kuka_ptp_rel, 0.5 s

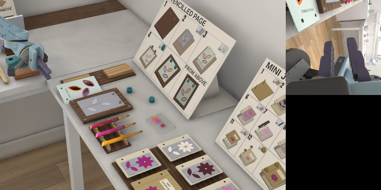R joints -65 54 -28 94 -64 94 23, 477 236 75, 22 -91 -36, 3 -36 93, 20. Torso joints 445. Camera 87 -1064 935, 42 70 -58, 86 -50 2

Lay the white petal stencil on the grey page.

PTP_REL {A1 1.77, A2 4.96, A3 0.75, A4 -5.96, A5 1.10, A6 1.00, A7 -0.44}
